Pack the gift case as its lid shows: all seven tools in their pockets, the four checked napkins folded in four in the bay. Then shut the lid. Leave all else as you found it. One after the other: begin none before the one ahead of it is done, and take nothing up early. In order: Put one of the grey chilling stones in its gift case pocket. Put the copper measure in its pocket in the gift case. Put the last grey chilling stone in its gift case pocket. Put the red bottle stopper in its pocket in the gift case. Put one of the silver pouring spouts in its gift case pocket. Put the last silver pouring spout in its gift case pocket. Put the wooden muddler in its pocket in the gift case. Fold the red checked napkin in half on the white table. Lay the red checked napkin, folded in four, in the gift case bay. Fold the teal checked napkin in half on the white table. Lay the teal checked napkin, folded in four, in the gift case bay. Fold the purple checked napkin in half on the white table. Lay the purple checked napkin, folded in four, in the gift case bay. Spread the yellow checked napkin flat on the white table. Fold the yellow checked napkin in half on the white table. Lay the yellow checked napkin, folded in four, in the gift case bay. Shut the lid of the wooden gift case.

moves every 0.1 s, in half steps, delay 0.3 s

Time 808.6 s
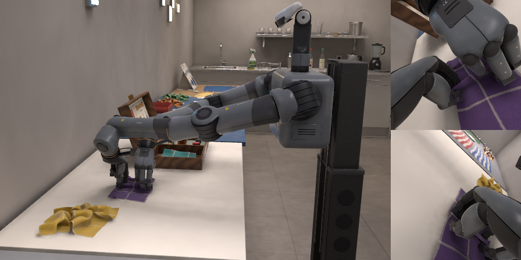C512 R457633644500600500491500400013t517535621i525564623m506565623r487541561e520572728 L433633643500600500491500400014t518466621i525435623m506434623r487459561e510566598

Rt501510497i500494499m500494498 Lt501489497i500506499m500506498
Rt502519493i499490497m500490496r500501500 Lt502480493i499511497m500510496r500499500
Rt502518493i499490497m500490496r500501498 Lt502481493i499510497m500509497r500499498
Rt502513495m500493498 Li499507498m500507498
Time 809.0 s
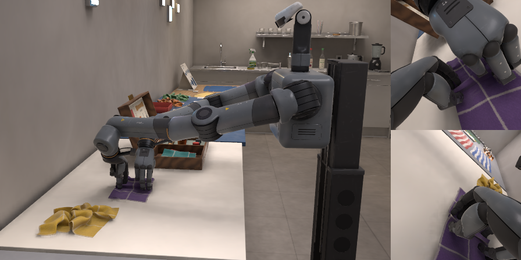C512 R457633644500600500491500400011t517535622i525562623m506563623r487542560e520572728 L433633643500600500491500400012t517466622i525437623m506437623r487459560e510566598

Rt502513495i499492498r500501498 Li499507498r500499498
Rm500494498r500500498 Lt501488495i499508498m500507498
Rt502514494i499490497m500493497 Lt501487495i499509498m500507498r500500499
Rt502515494i499490497m500492497r500500499 Lt501486494i499510497m500508497r500500499
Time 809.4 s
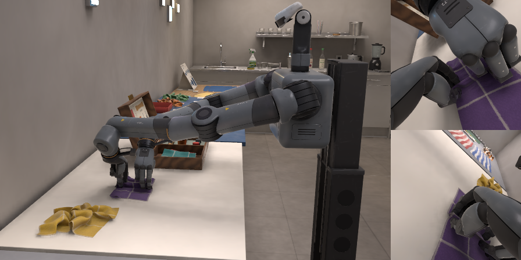C512 R457633644500600500491500400000t517542620i525559623m506558622r487543558e520572728 L433633643500600500491500400000t518458620i525441623m506441622r487458558e510566598

R500498500 L498498500t502485494m500508497
R500486500t502516494i499490497 L500484500t502484494
R500468500i499489497m500492497 L500468500i499510497
R502450500t502517493m500491497 L502450498i499511496m500508497
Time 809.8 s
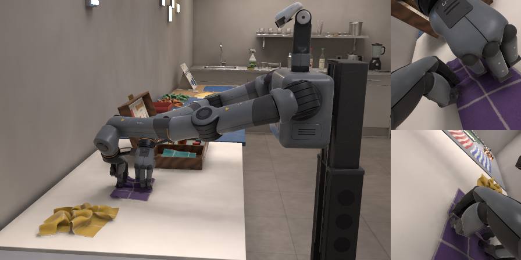C512 R457633644500600500491500400000t517542620i525559623m506557622r486543557e520572728 L433632643500600500491500400000t518459620i525442623m506443622r486457557e510566598

R506438499i499488496 L506438499t502483493i499512496
R506436499t503518492m500491496e495468513 L508436499
R506436499i499488495m500491496 L506436499
R504438500 L504436500i499513495m500508496e495478474
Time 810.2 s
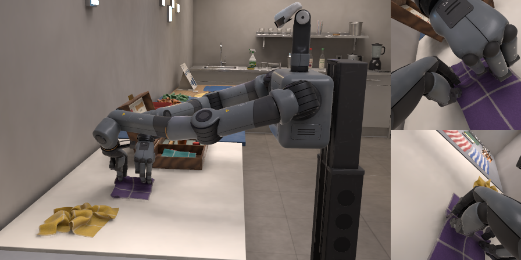C512 R457626644500600500491500400000t517541621i525558624m506557623r486543557e520570729 L433625643500600500491500400000t518458621i525441624m506444622r486457557e510567592

R504438500 L504438500t502482492
R504436500 L504438500
R508438501t503519492 L508438499
R512440501500496500500 L512438499500498500500
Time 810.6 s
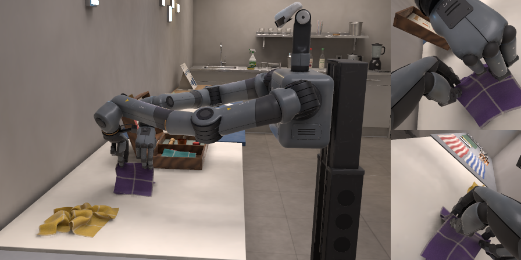C512 R458612644500600500491500400000t517541621i524558624m506556623r486543557e519563732 L434611643500600500491500400000t518458621i525441624m506444623r486457557e510564585

R518442504500492500500 L520442496500492500500
R529448505502488500500m500490496 L531450493500486500500m500509496
R537456504502484498500e506478516 L543458490500484498500
R543464506500480498500i499487495m500490495e506480516 L549464489502482498500
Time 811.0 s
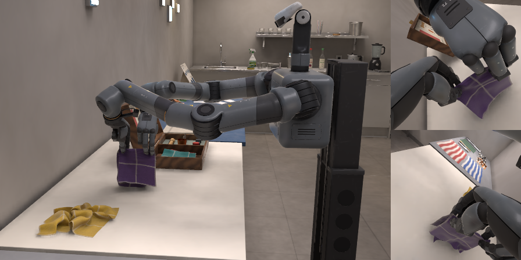C512 R460599644499600500493500400000t517541621i524558624m506556623r486543557e519558733 L436598643500600500493500400000t518458621i525441624m506444623r486457557e509561581

R545466508500478500500t502520492 L549466489502480500500
R545468510500478500500 L549470491500478500500e523504444
R543470510500478498500 L547470491500480498500e521496450
R539474508500480498500t502520491i499486495m500490495 L543472492500482498500e520498458
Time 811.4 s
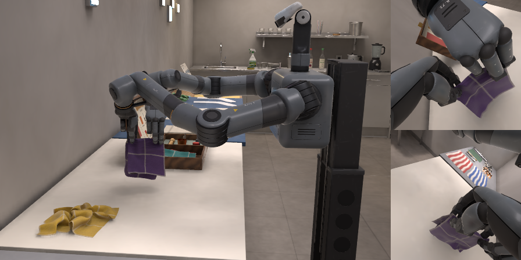C512 R468590646500600500506500400000t518541622i525558624m506556624r486543557e519554736 L445589641500600500506500400000t518458621i525441624m506444623r486457557e513563568

R533478505500484498500 L537476492500484498500
R524482504502488500500 L527482493500486498500
R517488504502492500500 L518488496
L508496499500496500500
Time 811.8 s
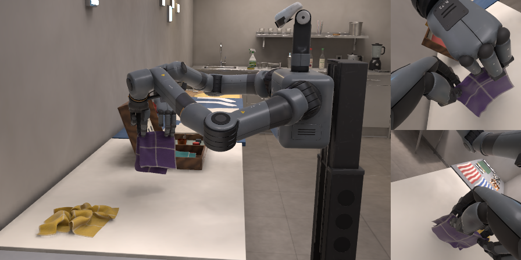C512 R478583647500600499522500402000t518541622i525558625m506556624r486543557e521552740 L455582639500600500522500402000t518458621i525441624m506445623r486457557e519563556

R502500500500498498500 L502500500
hold
L500500500
hold
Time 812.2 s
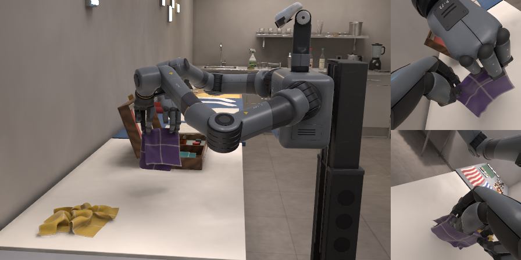C512 R480581648500600500526500403000t518541622i525558625m506556624r486543557e521551740 L458580639500600500526500404000t518458621i525441624m506445623r486457557e520563554

hold
L500498502
hold
hold
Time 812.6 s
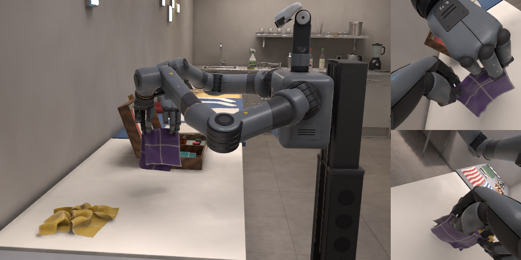C512 R480581648500600500526500403000t518541622i525558625m506556624r486543557e521551740 L458581638500600500526500403000t518458621i525441624m506445623r486457557e520563554

hold
hold
B500500497
B500500486
B500500469
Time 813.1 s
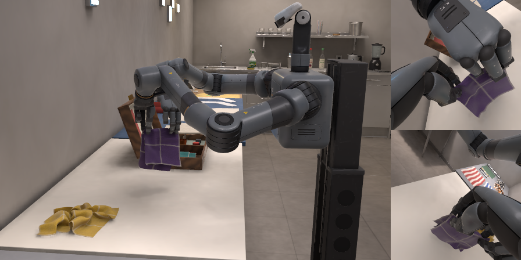C512 R480581648500600500526500403000t518541622i525558625m506556624r486543557e521551740 L458580639500600500526500403000t518458621i525441624m506445623r486457557e520563554

R500498504 L500500504 B500500452
R501498508 L501500508 B500500439
R501500508 B500500432
L502498504 B500500432
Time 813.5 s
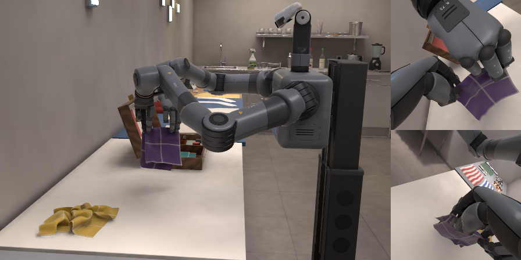C512 R481581657500600501519500402000t518541622i525558625m506556624r486543557e529551746 L458580649500600500519500402000t518458621i525441624m506445623r486457557e513563560

Ri499486495 L502498500500502500500 B500500437
B500500446
Rt503521491 L500500496500500500500 B500500460
Rm500489495 L500500496 B500500478
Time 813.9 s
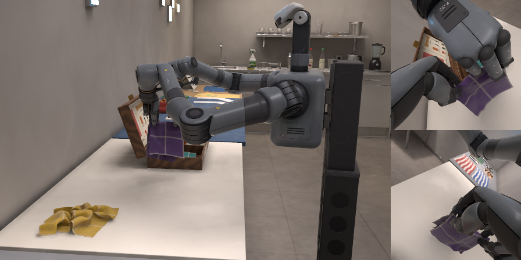C512 R485581679500600500501500400000t517541622i525558625m506556624r486543557e545551756 L461580676500600500501500400000t518458621i525441624m506445623r486457557e501563575

R500500496
Ri499485494 L497500492
R499498494
R500498498t503522490
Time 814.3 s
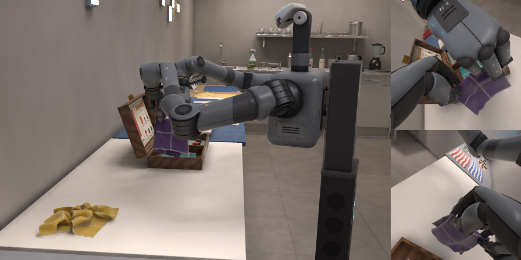C512 R489581691500600500491500400000t517541622i524558625m506555624r486543557e559551763 L465580690500600500490500400000t518458621i525441624m506445623r486457557e493563589

hold
hold
hold
hold
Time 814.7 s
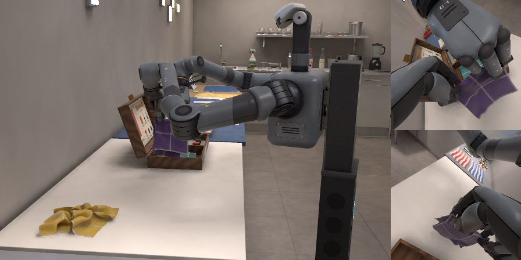C512 R489581690500600500491500400000t517541622i524558625m506555624r486543557e559551762 L464580689500600500491500400000t518458621i525441624m506445623r486457557e493563588

hold
hold
hold
hold
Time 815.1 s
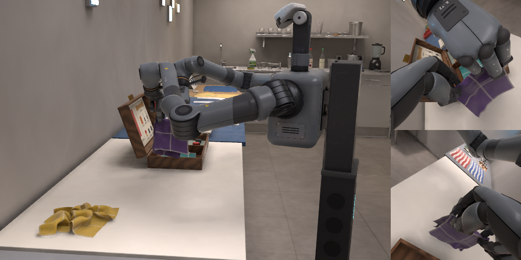C512 R489581690500600500491500400000t517541622i524558625m506555624r486543557e559551762 L464580689500600500491500400000t518458621i525441624m506445623r486457557e493563588

hold
hold
hold
hold
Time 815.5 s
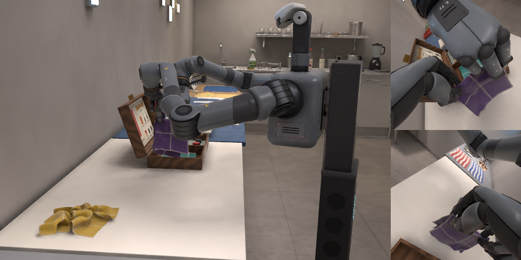C512 R489581690500600500491500400000t517541622i524558625m506555624r486543557e559551762 L464580689500600500491500400000t518458621i525441624m506445623r486457557e493563588

hold
hold
hold
hold
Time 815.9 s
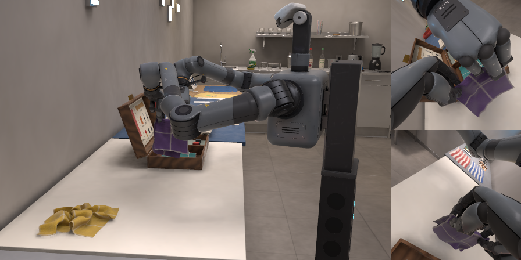C512 R489581690500600500491500400000t517541622i524558625m506555624r486543557e559551762 L464580689500600500491500400000t518458621i525441624m506445623r486457557e493563588

hold
hold
hold
hold
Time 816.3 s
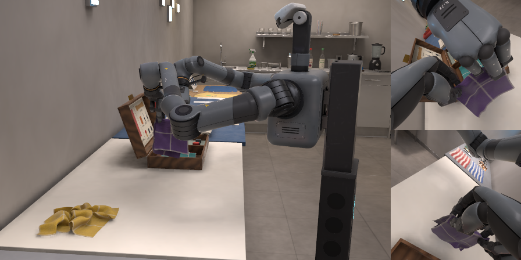C512 R489581690500600500491500400000t517541622i524558625m506555624r486543557e559551762 L464580689500600500491500400000t518458621i525441624m506445623r486457557e493563588

hold
hold
hold
hold
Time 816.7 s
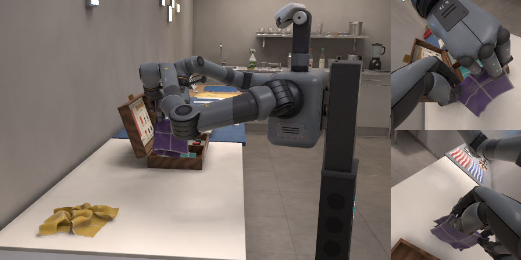C512 R489581690500600500491500400000t517541622i524558625m506555624r486543557e559551762 L464580689500600500491500400000t518458621i525441624m506445623r486457557e493563588

R500510500 L500510500
R500522500 L500524500
R500536500 L502536502
R500544500 L502544502
R500548500 L500548500
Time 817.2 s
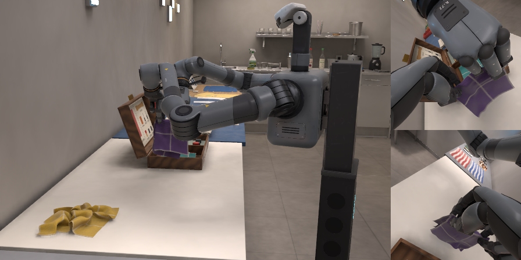C512 R489583690500600500491500400000t517541622i524558625m506555624r486543557e559551762 L464582689500600500491500400000t518458621i525441624m506445623r486457557e493563588

R500546500 L500546500
R500546500 L502548502
R502546502 L503546506
R501542512500500502500 L502542516
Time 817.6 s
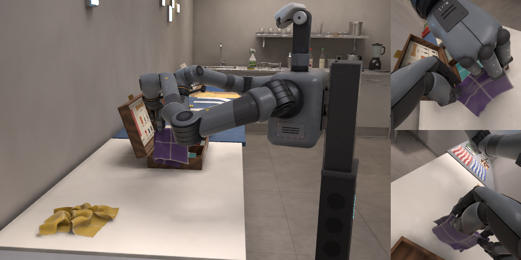C512 R489592690501600500491500400000t517541622i524558625m506555624r486543557e560556762 L464591689500600500491500400000t518458621i525441624m506445623r486457557e495567587

R502536524 L503536528
R503528536 L506526538
R504522544 L506518544
R504518546e521498514 L504514546
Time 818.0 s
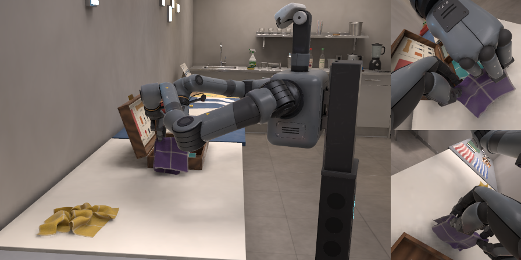C512 R489602693500600500491500400000t517541622i524558625m506555624r486543557e562561763 L465602692500600500491500400000t518458621i525441624m506445623r486457557e496572589

R504516544e519496512 L504516544
R504514544e521500512 L504516544
R504514546e519500510 L504514546
R505514548 L504512546
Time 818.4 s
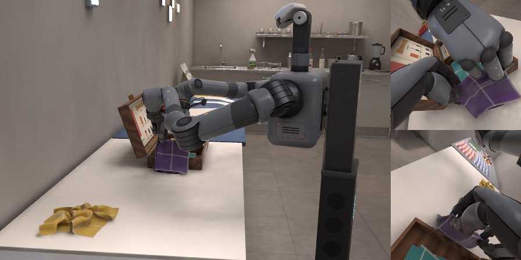C512 R490607702500600500491500400000t517541622i524558625m506555624r486543557e567561766 L466606702500600499490499400000t518458621i525441624m506445623r486457557e495573597

R502510546 L505508548
R504510546 L507510548
R504510546 L505508548
R504512546 L504512546
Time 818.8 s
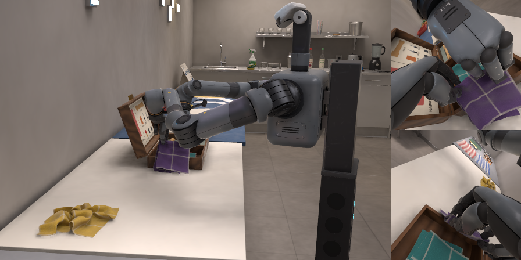C512 R491610712500600500491500400000t517541622i524558625m506555624r486543557e571561768 L467609712500600499490499400000t518458621i525441624m506445623r486457557e495573607

R504514546 L506514544
R504516544 L506516544502498500500
R502518544 L504518544
R504522542 L504520542
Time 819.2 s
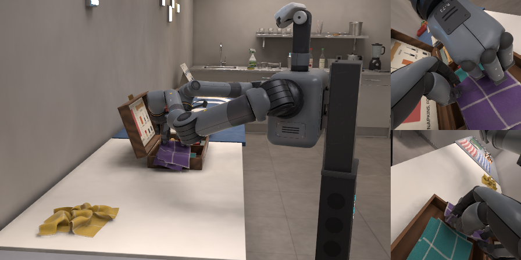C512 R492612721500600500491500400000t517541622i524558625m506555624r486543557e574561769 L467611721500600499490499400000t518458621i525441624m506445623r486457557e496573614

R504524542 L504522542
R504526540 L504526540
R503528536 L504528538
R503528532 L503528534
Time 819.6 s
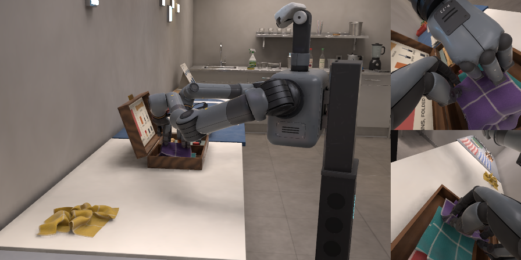C512 R492617731500600500491500400000t517541622i524558625m506555624r486543557e577563770 L468616731500600500491500400000t518458621i525441624m506445623r486457557e499573626

R503524528e498502500 L503524530
R502520522e500496502 L502520522
R502514516 L501516514
R501506506 L501506508
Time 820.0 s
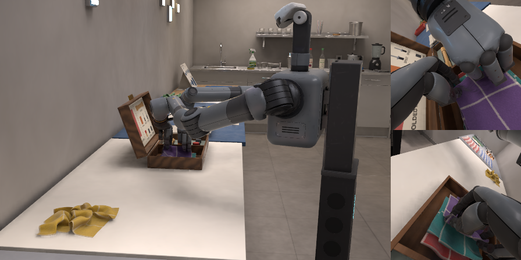C512 R493622738500600500491500400000t517541622i524558625m506555624r486543557e578564770 L469621738500600500491500400000t518458621i525441624m506445623r486457557e502572632

L500500502
R500500500
hold
hold
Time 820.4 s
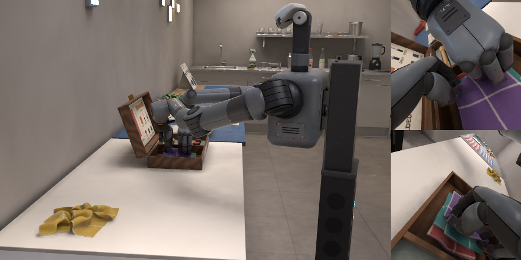C512 R493624741500600500491500400000t517541622i524558625m506555624r486543557e578564770 L469623741500600500491500400000t518458621i525441624m506445623r486457557e504572637

hold
R500500498
R498500496 L498500498
hold
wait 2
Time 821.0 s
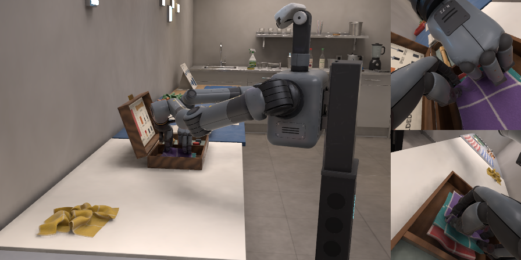C512 R493624740500600500491500400000t517541622i524558625m506555624r486543557e578564770 L469623741500600500491500400000t518458621i525441624m506445623r486457557e504572637

hold
Rt502519492i499487495m500491495r500500501 Lt501485494i499511496m500506497r500500501
Rt501505497i500496498m500500498r500498504 Lt500497498i500503498m500499499r500502504
Rt500490500i501506499m500509500r500497507 Lt499511502i501494500m500490501r500501505
Rt500485502i501510500m500512501r500499506 Lt499516503i501491501m500488502r500502507
Rt499483502i501511500m500512501r500500506 Lt499517503i501490501m500489502r500501507
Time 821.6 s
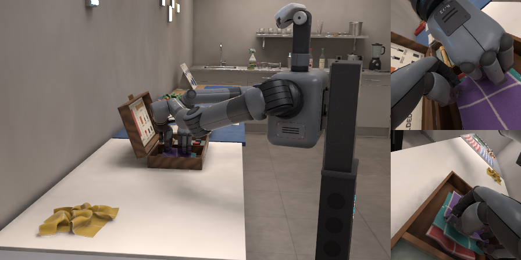C512 R493625740500600500491500400000t517541622i524558625m506555624r486543557e578564770 L469624741500600500491500400000t518458621i525441624m506444623r486457557e504572637

Rt499491501i501506500m500506500r500500504 Lt499509501m500495501
Rt500497500i500502500m500501500 Lt500503500i500498500m500499500
hold
hold
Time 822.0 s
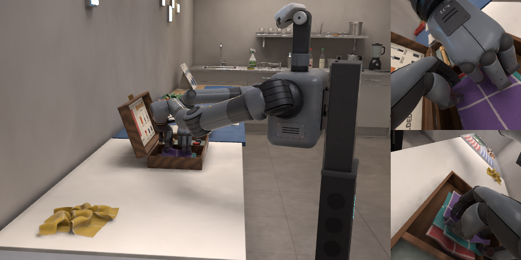C512 R493625740500600500491500400022t517528624i525566624m506567624r487541564e578564770 L469624741500600500491500400022t517472624i525433625m506433624r487459564e504572637

hold
R500486504m500501500 L500486502m500499500
R503472506t500498500i500502500m500502500 L500472504t500502500i500498500m500498500
R503458508500502500500 L502456504
R507454509500504498500t500498500m500502500 L504450496500498500500t500502500m500498500
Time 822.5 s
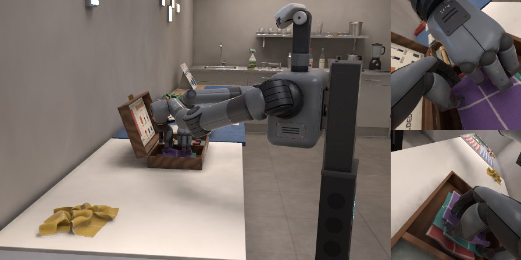C512 R493625740500600500491500400026t517525624i525569624m506568624r487540567e578564770 L469624741500600500491500400027t517475624i525431625m506432625r487459567e504572637

R511456505500510498500 L506454475500492500500i500499500e474492460
R514462501500516500500t500498500i500501500m500502500 L506464457500488500500t500502500i500499500m500499500e470502441
R516468498500518500500 L507472447498488500500m500499500e478510436
R516470498500520500500i500502500 L507472447500488498500i500499500m500499500
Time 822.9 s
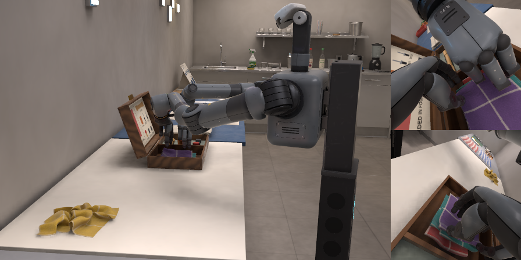C512 R494617742500600500490500401030t517524624i526570624m506570624r487540567e579561771 L469615741500600500492500400030t517476624i526430625m506430625r487459567e502570636

R516472500498520500500t500499500i500501500m500501500 L507472449500488498500i500499500m500499500
R516474500498518500500t500499500i500501500m500501500 L507474449498488498500t500501500i500499500m500499500
R516474500500516500500 L506474453498490500500i500499500
R514476499500516500500t500499500 L506478459500490500500
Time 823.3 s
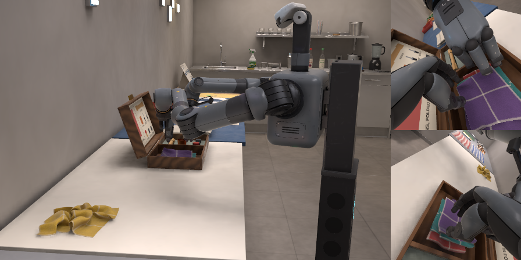C512 R497609742500600501477501403033t517522624i526571624m506572625r487540567e586557774 L471608731500600500501500400033t517478624i526429625m506428625r487459567e497571623

R510482499500512500500 L505482467500492500500
R508488499500508500500 L504488476
L501494488498498498500
hold
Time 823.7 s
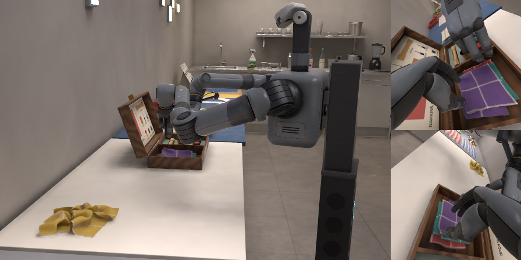C512 R500603742500600500463500407035t517521623i526572625m506573625r487540567e593552776 L472602720499600501510501401035t517479624i526427625m506428625r487459567e495573610

L498500500500500500500
hold
R500498498500502500500
R497498492500508500500 L497500488500496500500
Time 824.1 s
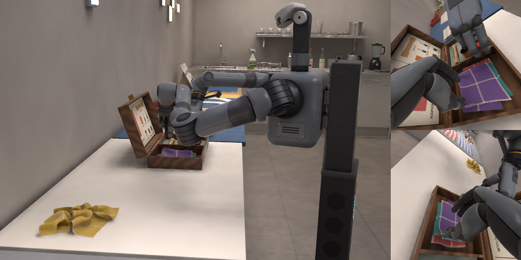C512 R501602742500600500461500408035t517521623i526572625m506573625r487540567e594551776 L472601718500600500512500401035t517479624i526427625m506428625r487459567e495573609

R493500487498516500500 L494500475500490500500
R488500479498524500500 L490500459500486500500
R486500475500530500500 L487500451500484500500
R485500471500534500500 L485502445500484500500
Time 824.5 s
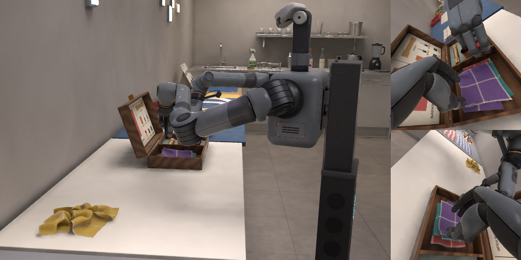C512 R501602741500600500459500409035t517521623i526572625m506573625r487540567e594551776 L472601717500600500513500401035t517479624i526427625m506427625r487459567e495573608

R485500471500534500500 L485502445500482500500
R485500471500534500500 L485502447500482498500
R485502471500534500500 L485502447498482498500
R483500471500534502500e496492500 L485502447498482500500
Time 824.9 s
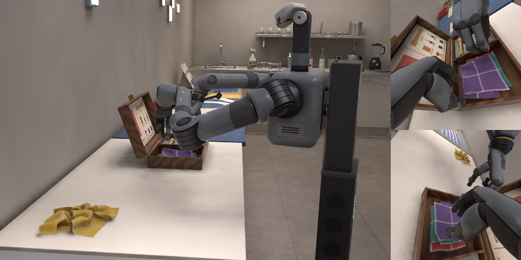C512 R498603737500600500440500420035t517521623i526572625m506573625r487540567e595551777 L469601707500600500524500403035t517479624i526427625m506427625r487459567e496575598

R483500471500534502500t500501500e492498499 L485500447500482500500e508498453
R485500471500534500500e492510499 L487502445500484500500
R485500469498532500500e486512497 L485500447498484500500
R485500471498532502500 L485502447498482500500
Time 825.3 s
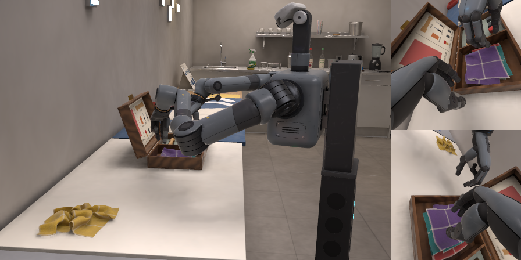C512 R494603730500600501420501440035t517521623i526572625m506573625r487540567e594550777 L466602695500600500539500408035t517479624i526427625m506427625r487459567e498576586

R483502471500534502500 L485502447500482500500t500499500i500501500m500501500
R485502471500534500500i500499500m500499500 L487502447500482500500
R485500471500534500500 L485502447500482500500
R485498473500532500500 L485502451498484500500
